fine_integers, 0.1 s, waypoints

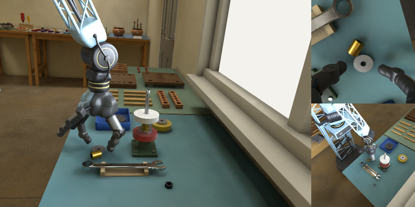R 554 -11 31, 0 1 -100, -87 49 0, 61, tips 0 -45 172, 30 124 157, 0 40 170, -30 125 157. Camera 617 -749 441, 14 93 -34, 99 -12 8
55400,-1111,3078,-15828,27116,87,6130,0,-4485,17203,3034,12422,15707,0,3975,16971,-3034,12464,15671

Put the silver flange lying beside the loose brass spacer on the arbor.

55400,-1110,2678,-15703,27187,108,5497,0,-4108,16503,3034,12489,15733,0,3597,16278,-3034,12525,15703
